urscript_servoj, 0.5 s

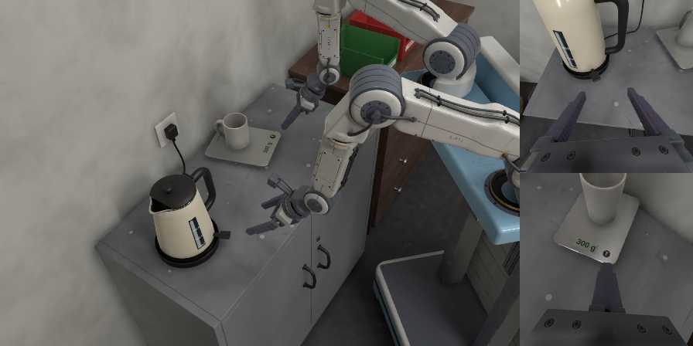R joints 46 63 119 145 36 -2, 648 -447 65, 55 -9 -83, -16 -99 0, 0. L joints -18 61 108 156 36 9, 796 -39 123, 57 -43 -70, -58 -82 3, 80. Torso joints 842. Camera 843 764 1128, -5 -69 -72, -98 16 -8
servoj([0.8004, 1.1031, 2.0707, 2.5256, 0.6208, -0.0282]) # right
rq_move(255) # right
servoj([-0.3062, 1.0608, 1.8880, 2.7220, 0.6204, 0.1508]) # left
rq_move(1) # left
set_torso([0.842])

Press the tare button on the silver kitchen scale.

servoj([0.7490, 1.1564, 1.9527, 2.5265, 0.5668, 0.0356]) # right
